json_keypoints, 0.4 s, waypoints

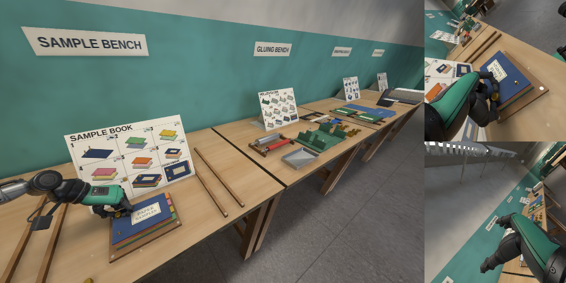R 202 -319 1459, 90 44 8, 41 -89 20, 96, tips 15 -12 123, 21 106 124, 4 106 125, -13 107 122, -28 104 102. L 445 270 867, 1 -1 -100, -34 94 -1, 8, tips 9 -31 106, 27 -63 108, 6 -45 70, -10 -42 62, -21 -40 56. Base. Camera 140 -9 1336, 84 -9 -53, -10 -100 1
{"right": {"points": [94.8, -371.0, 1449.5, 178.3, -267.2, 1447.6, 226.4, -370.2, 1470.5], "thumb": [15.0, -12.0, 123.1], "index": [21.1, 105.6, 124.2], "middle": [4.0, 106.3, 125.3], "ring": [-12.5, 106.7, 121.6], "little": [-28.1, 104.4, 102.2]}, "left": {"points": [444.2, 271.1, 986.9, 440.3, 282.8, 866.7, 449.9, 256.7, 867.1], "thumb": [8.6, -31.0, 106.5], "index": [27.4, -63.0, 108.1], "middle": [6.3, -44.6, 69.6], "ring": [-10.0, -41.8, 61.7], "little": [-21.2, -40.4, 55.9]}, "base": [0.0, 0.0, 0.000]}

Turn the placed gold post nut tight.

{"right": {"points": [94.8, -371.1, 1449.5, 178.4, -267.3, 1447.5, 226.4, -370.3, 1470.4]}, "left": {"points": [444.2, 271.0, 987.1, 440.9, 281.1, 866.9, 449.3, 258.0, 867.3], "thumb": [18.5, -34.2, 105.1], "index": [18.8, -58.4, 106.2], "middle": [6.3, -44.6, 68.9], "ring": [-10.1, -41.7, 61.7], "little": [-20.8, -40.4, 56.0]}, "base": [0.0, -0.1, 0.000]}
